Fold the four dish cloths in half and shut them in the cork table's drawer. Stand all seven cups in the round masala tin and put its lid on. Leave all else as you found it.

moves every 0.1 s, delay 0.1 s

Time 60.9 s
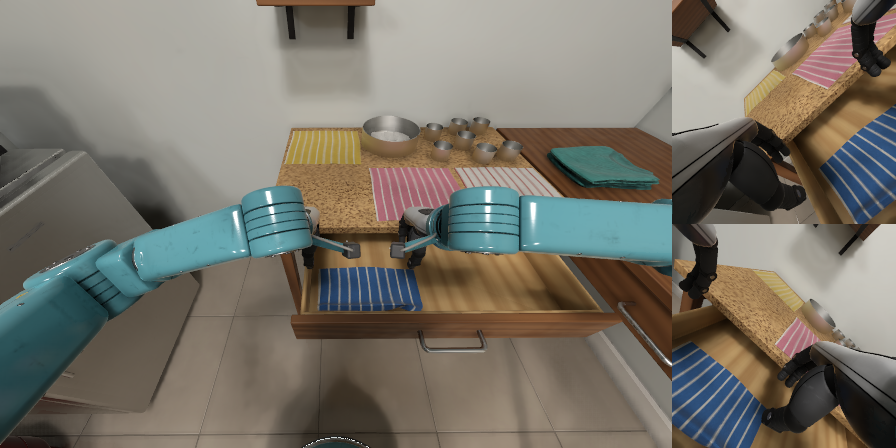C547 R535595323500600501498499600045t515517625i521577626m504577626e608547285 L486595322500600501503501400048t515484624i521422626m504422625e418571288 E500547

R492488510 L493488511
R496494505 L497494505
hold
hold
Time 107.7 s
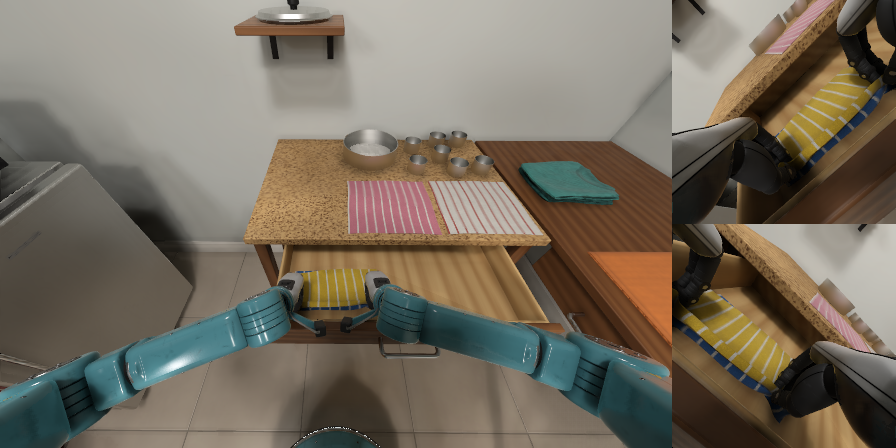C547 R521639315500600502499498600000t515542623i520556625m504557625e592594268 L475639312500600502501502400000t515457622i520445625m504449622e408598259 E500547

hold
R500497501 L500496501
R500493502 L500493502
R501491503 L501491503
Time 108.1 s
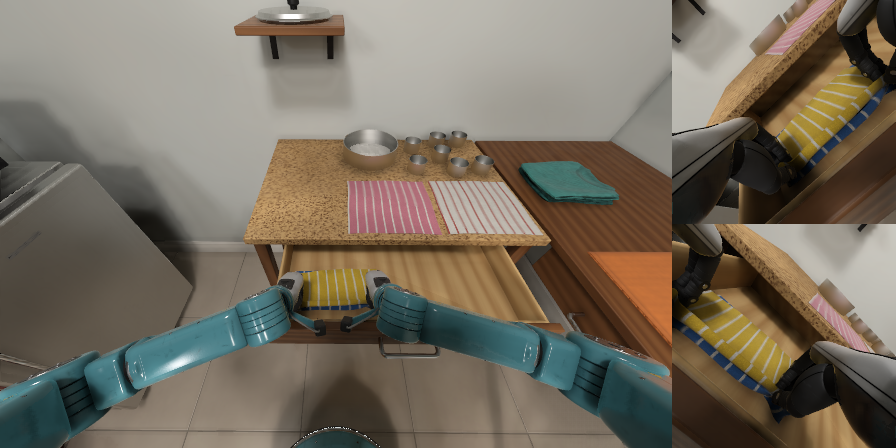C547 R521638315500600502499498600000t515542623i518556625m504557625e592594269 L475638313500600502501502400000t515457622i520445625m504449622e408598259 E500547

R501491502 L501491503
R501491502 L501491502
R500491503 L501491502
R500491503 L501491502
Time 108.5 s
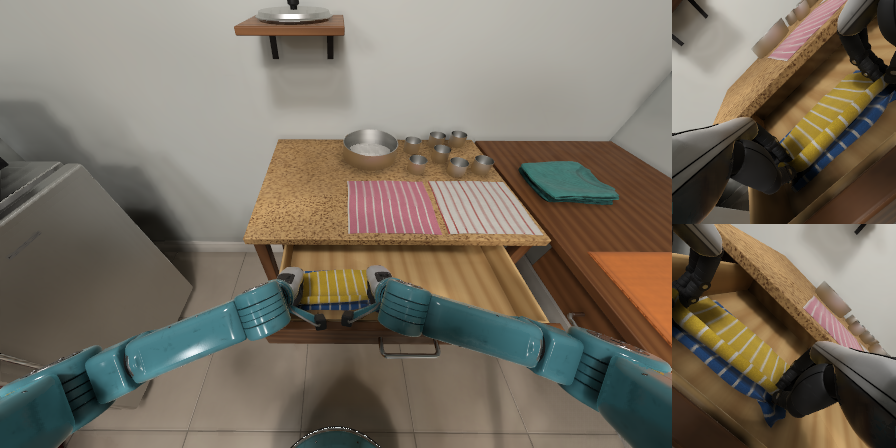C547 R521634316500600502499498600000t515542623i518556625m504557625e592593270 L476634314500600502501502400000t515457622i520445625m504449622e408597261 E500547

R500491502 L500492502
L500495502
hold
R500500500
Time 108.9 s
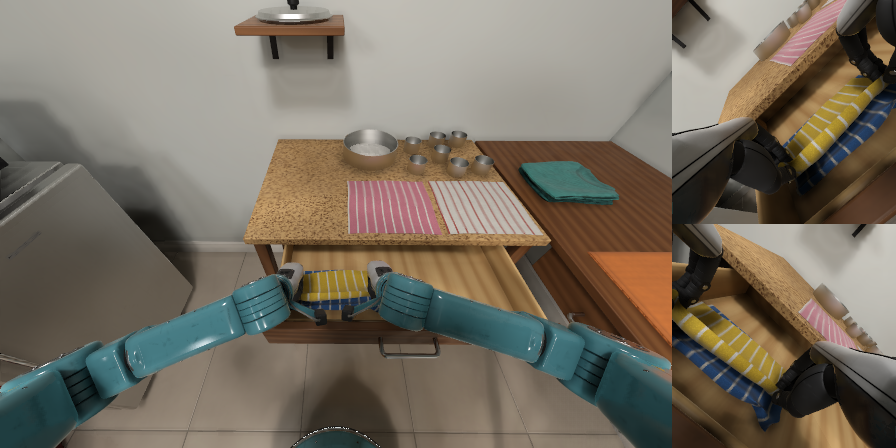C547 R521632317500600502499498600000t515542623i518556625m504556625e592593271 L476632315500600502501502400000t515457622i520445625m504449622e409597262 E500547

hold
R501499501 L500499500
R501494503 L501494504
R501489506 L501489508
R501487508e500493509 L501487510
R501487508e500492509 L501487510
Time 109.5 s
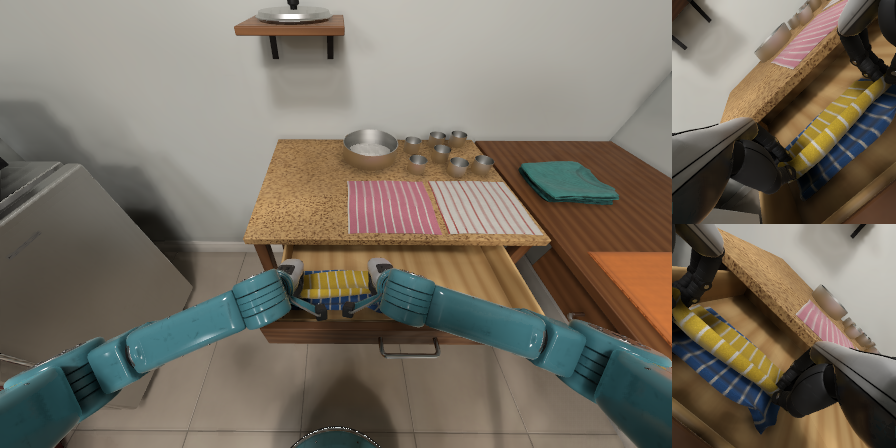C547 R522629318500600502499498600000t515542623i518556625m504556625e592592272 L476629316500600502501502400000t515457622i520445625m504449622e409596264 E500547

R501487507 L501487510
R501487508 L501487510
R501487508 L501487509
R501486508 L501487509e502493511
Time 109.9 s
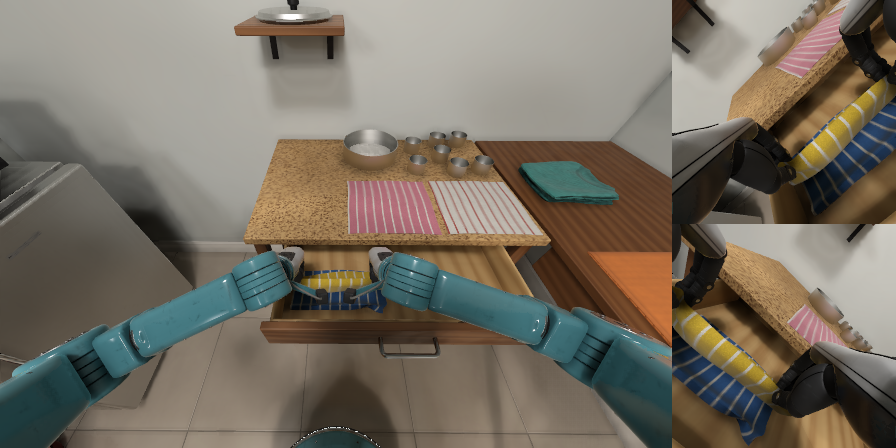C547 R522623322500600502499498600000t515542623i518556625m504556625e592588276 L477623321500600502501502400000t515457622i520445625m504449622e411594269 E500547

R501487507 L501487508
R501486508 L501487507
R501487506 L501486506
R501488504 L501487504
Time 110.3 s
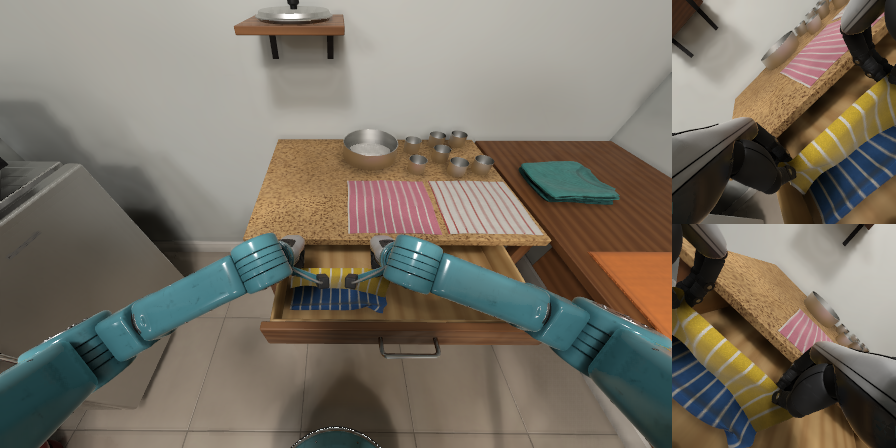C547 R522618324500600502499498600000t515542623i518556625m504556625e591587278 L477618324500600502501502400000t515457622i520445625m504449622e412592272 E500547

R501489500 L501489500
R501489496 L501490496
R501491493 L501490493
R501492491 L501491491
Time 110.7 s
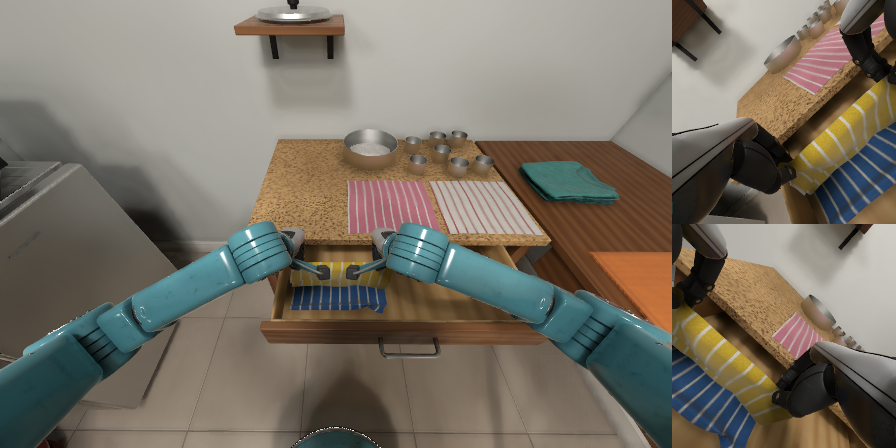C547 R523613325500600502499498600000t515542623i518556625m504556625e591585279 L477613324500600502501502400000t515457622i520445625m504449622e413590274 E500547

R501493490 L500493490
R500493489 L500494489
R500496488 L500496488
R500498487e502499499 L501498487
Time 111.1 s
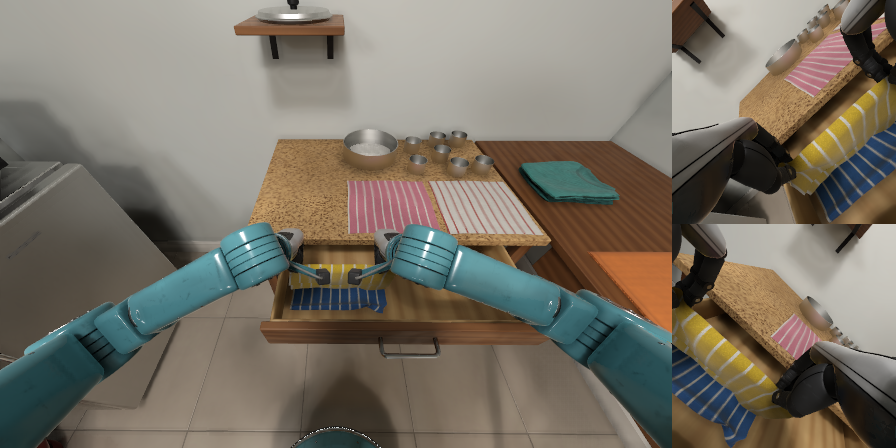C547 R523609320500600502499498600000t515542623i518556625m504556625e592585279 L478609319500600502501502400000t515457622i520445625m504449622e413591274 E500547

R501500486 L500500486
R500500486 L500501485
R500501485 L500501485
R499501485 L500501486
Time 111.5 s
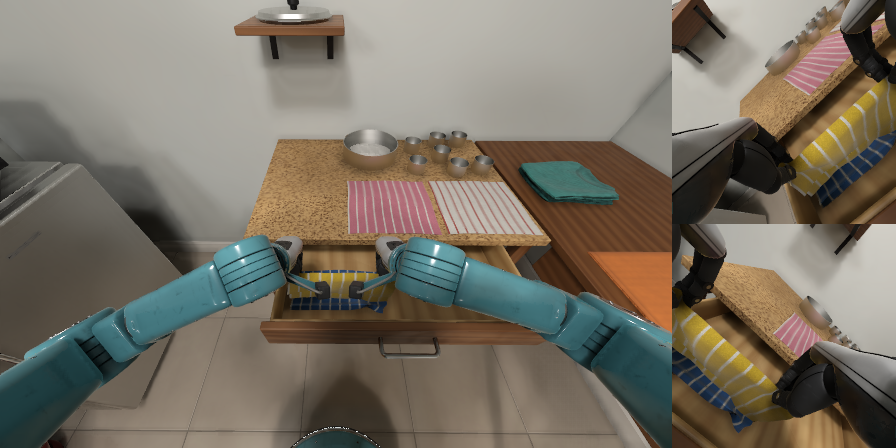C547 R523609315500600502499498600000t515542623i518556625m504556625e592586278 L478609314500600502501502400000t515457622i520445625m504449622e413592272 E500547

R500501486 L500501486
R500502486 L500501486
R500502485 L500501485e498501497
R500501486 L500501486
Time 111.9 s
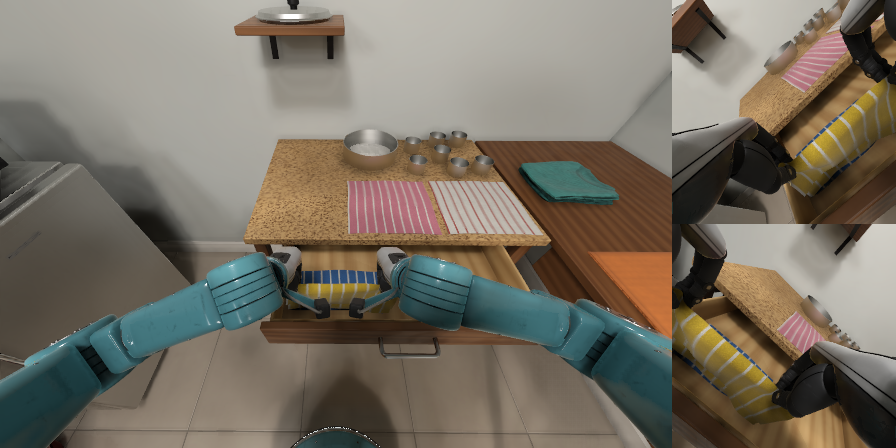C547 R523610309500600502499498600000t515542623i518556625m504556625e593587277 L478610308500600502501502400000t515457622i520445625m504449622e413594270 E500547

R499500492 L499501492
hold
R500500500 L500500500
hold
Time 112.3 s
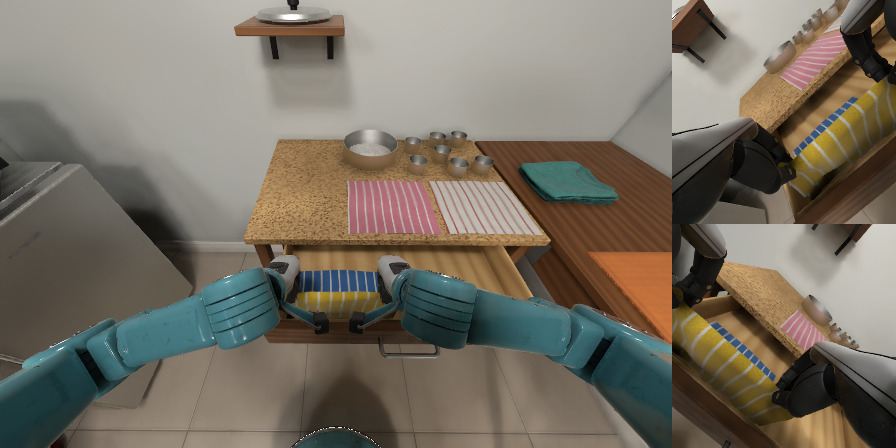C547 R523610305500600502499498600000t515542623i518556625m504556625e592588276 L478610304500600502501502400000t515457622i520445625m504449622e412594269 E500547

hold
hold
hold
hold
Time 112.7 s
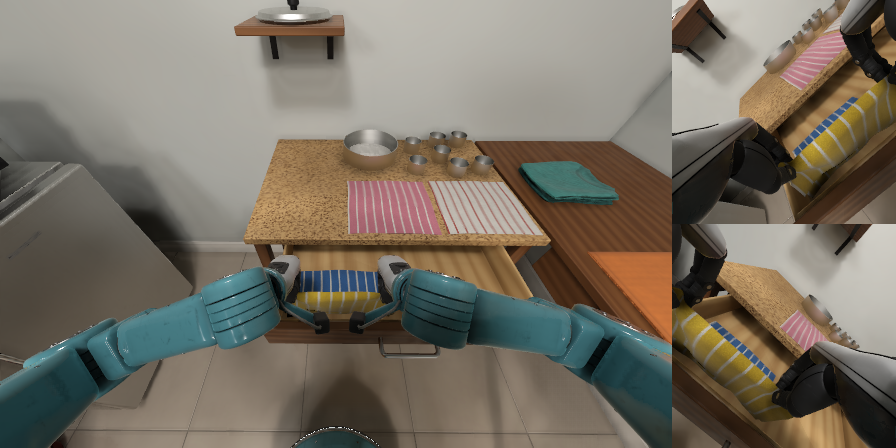C547 R523610305500600502499498600000t515542623i518556625m504556625e592588276 L478610304500600502501502400000t515457622i520445625m504449622e413594269 E500547

hold
hold
hold
hold
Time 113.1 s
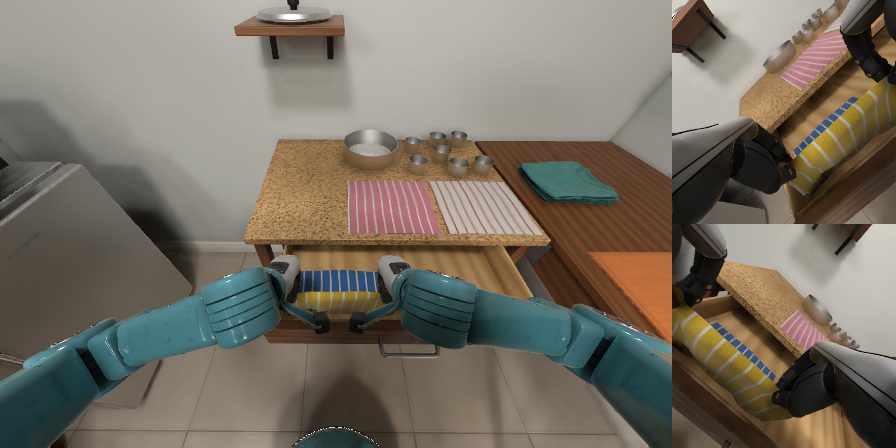C547 R523610305500600502499498600000t515542623i518556625m504556625e592588276 L478610304500600502501502400000t515457622i520445625m504449622e413594269 E500547

hold
hold
R500505501 L500505501
R500510502 L500510502
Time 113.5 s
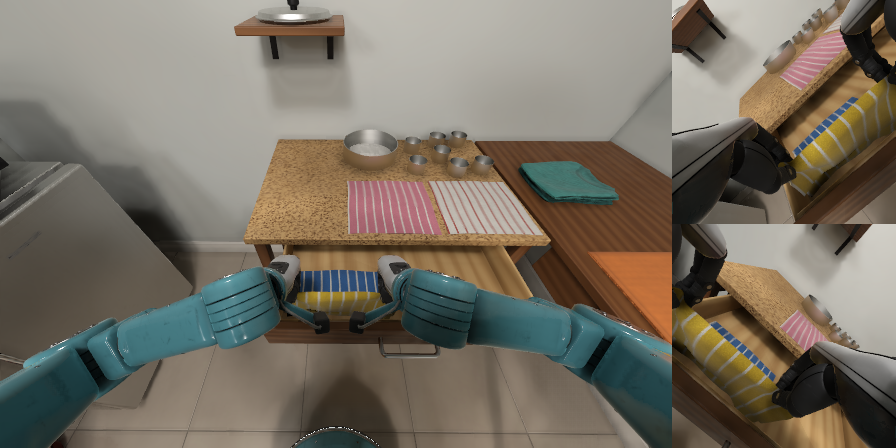C547 R523610305500600502499498600000t515542623i518556625m504556625e592589275 L478610304500600502501502400000t515457622i520445625m504449622e412594269 E500547

R500512503 L500512503
R500511505 L500511505
R500510506 L500510506
R500510507 L500510506
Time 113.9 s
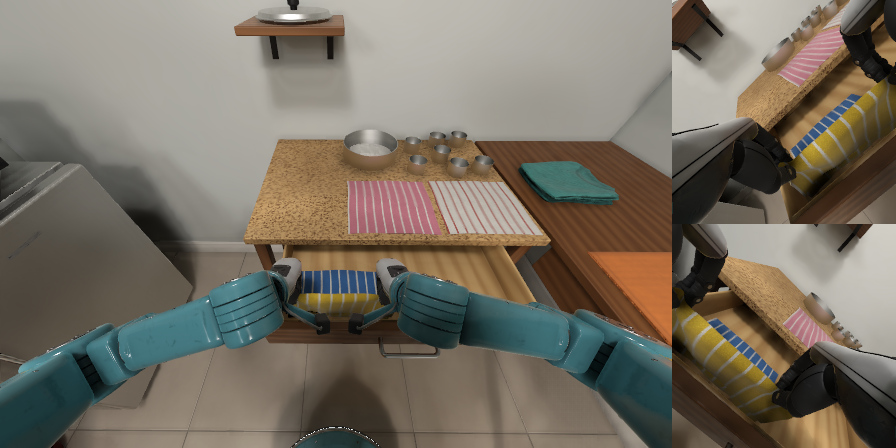C547 R523615307500600502499498600000t515542623i518556625m504556625e593590274 L478615306500600502501502400000t515457622i520445625m504449622e411595267 E500547

R500510507 L500510507
R501510508 L500510508
R501510509 L500510510
R500510510e502498501 L500510510
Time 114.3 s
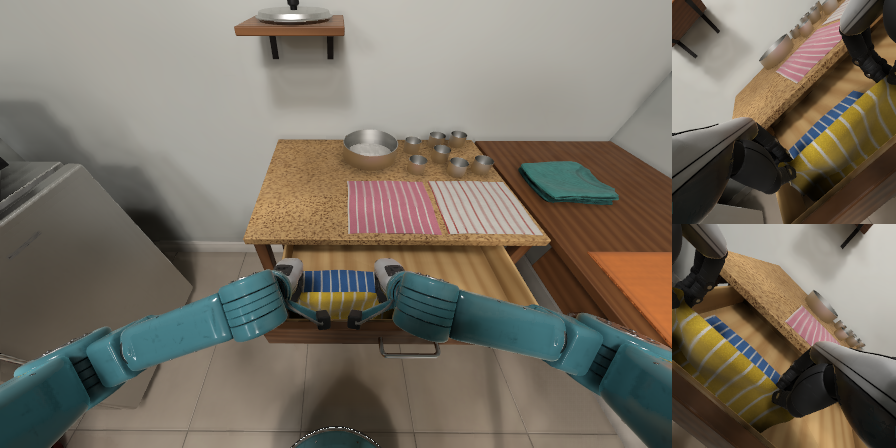C547 R523619309500600502499498600000t515542623i518556625m504556625e594590273 L478619309500600501501501400000t515457622i520445625m504449622e411595266 E500547

R500511511e501498502 L500511511
R500512512 L500513511
R500514512 L500514512
R500514512 L500513513
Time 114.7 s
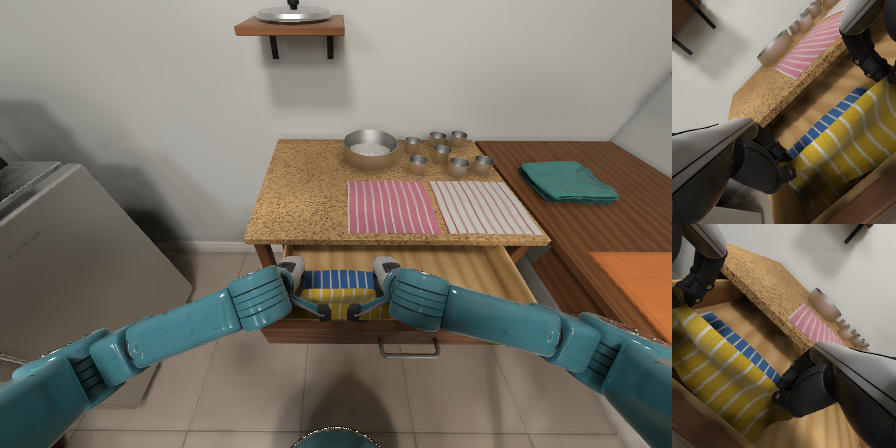C547 R523623314500600501499499600000t515542623i518556625m504556625e594589273 L478624313500600501501501400000t515457622i520445625m504449622e411595266 E500547

R500513512 L500513513
R500512512 L500513512
R500511511 L500512511
R500510510501500500500 L500510510501500500500e500498502
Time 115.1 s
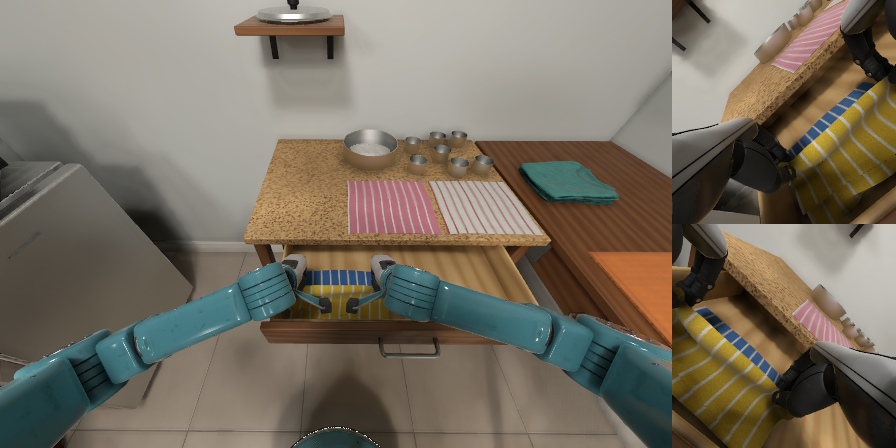C547 R523629319500600501499499600000t515542623i518556625m504556625e594590273 L478629319500600502501502400000t515457622i520445625m504449622e411596266 E500547

R500509510 L500509509
R501509509501500500500 L500508509
R500508509 L500508509501500500500
R500508509502500500500 L500508510
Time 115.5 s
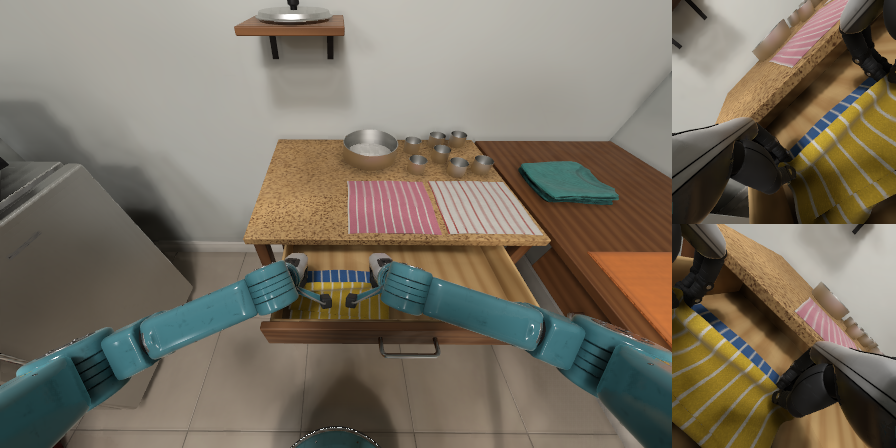C547 R523633323500600502499498600000t515542623i518556625m504556625e593591273 L478634323500600502501502400000t515457622i520445625m504449622e411595267 E500547

R500508510 L500508509502500500500
R500509509 L500508509
R500509509501500500500 L500509509
R500508508 L500508509501500499500
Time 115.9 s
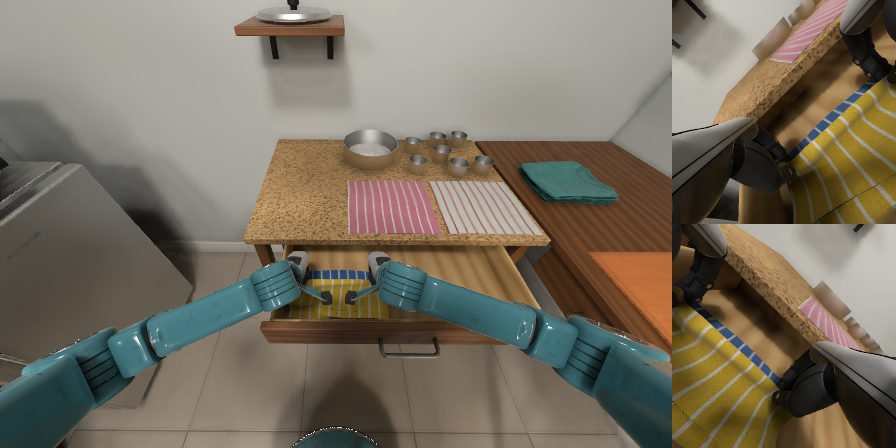C547 R523637328500600504499496600000t515542623i518556625m504556625e592591273 L478637327499600504501504400000t515457622i520445625m504449622e412596267 E500547

R500505505
L500502501
hold
hold
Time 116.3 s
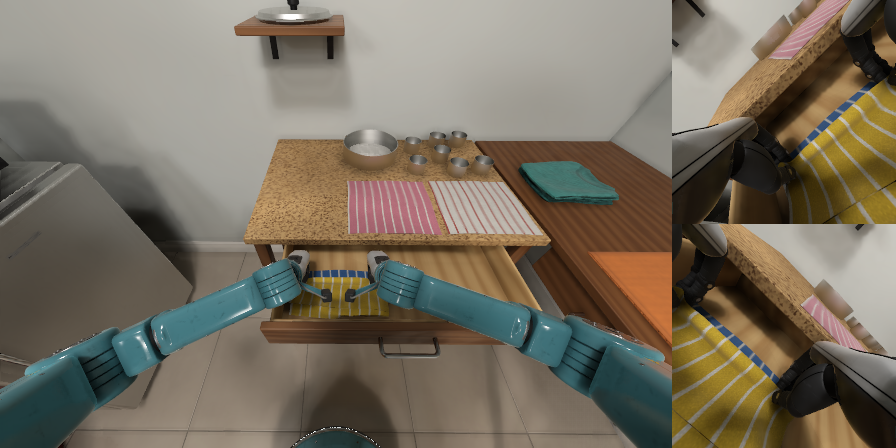C547 R523639330500600505499495600000t515542623i518556625m504556625e591592273 L478639329500600505501505400000t515457622i520445625m504449622e413596267 E500547

R500500498 L500500499t504473487m500505498
R500500497t503520491i502485494m500492496 L500499497t503480491i500516493m500502499
R500500496t501501499i503498499m500501499 L500499496t501499499i501502498m500493502
R501500496t500486501i503509500m500510500 L500500496t500514502i501490500m500485503
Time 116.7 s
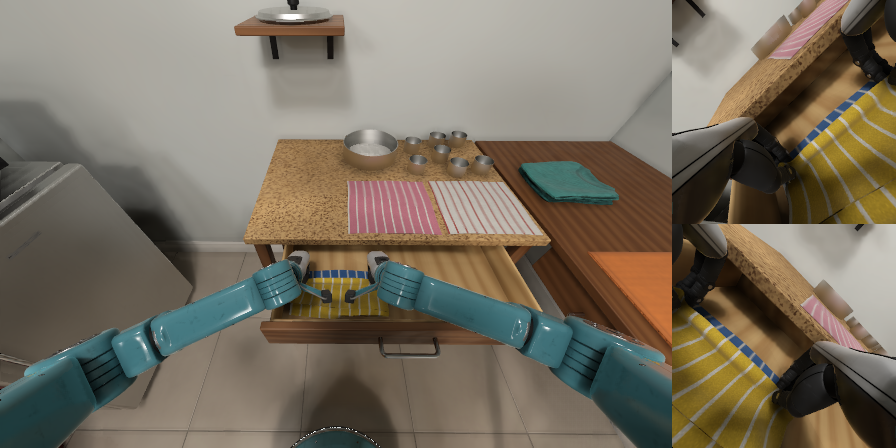C547 R523639329500600505499495600000t515542623i519556625m504556625e591592273 L478639329500600505501505400000t515457623i520444625m504449622e413596266 E500547

R501500497t499483502i501512501m500511500 L500500497t499517502i500488500m500484503
R500500498t499483502i500512501 Lt499518501i499488500m500488501
Rt500493500i500505500 L500500499t500508500i500495500m500496500
R500498499t500499500m500501500 L500499499t500501500i499500500m500501500
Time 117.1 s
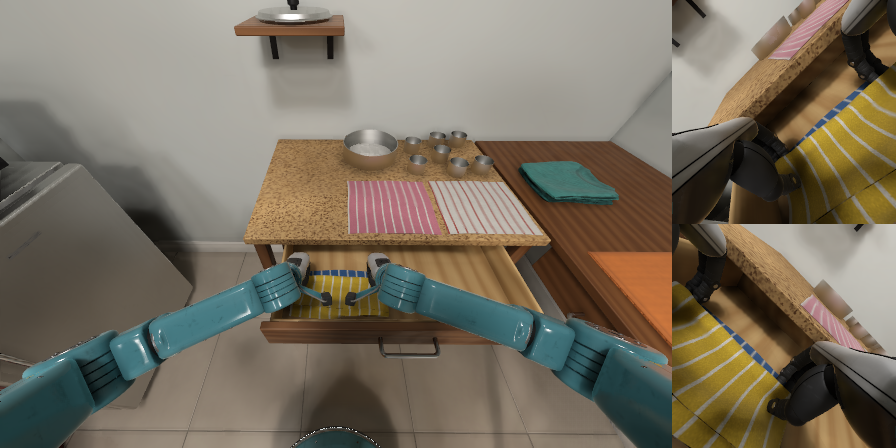C547 R523639328500600505499495600026t515526625i521567625m504567625e592592272 L478639327500600505501505400026t515474624i521432625m504432625e412596266 E500547

R500492499t500501500e502495505 L500493499499500501500t500499500i500501500m500501500
R500486499499500500500t500499500 L500486499i500500501m501500500
R500484499498500500500t500499500 L500483499498500500500i500499500m500499500
R500483499498500500500i500501501m500501500 L500483499t500501500m500499500
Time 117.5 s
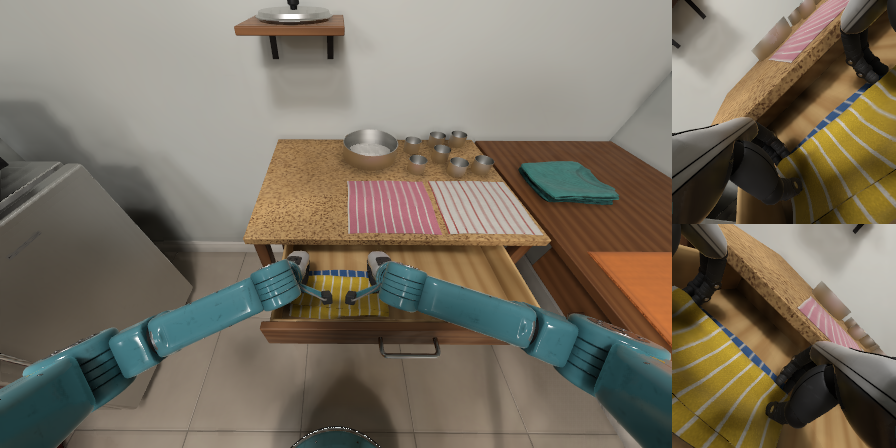C547 R523636327500600505499495600026t515526624i521567625m504568625e592590274 L478636327500600504501504400026t515474624i521433625m504433625e412596267 E500547

R500483499498500500500 L499483499498500500500m500499500e499493508
R500482499t500498500i500502500m500502500 L500483498t500503500i500498500m500498500
R502480499 L500481499m500498500
R504478498t500498500i500502500m500502500 L501478499t500503500i500497500m500497500
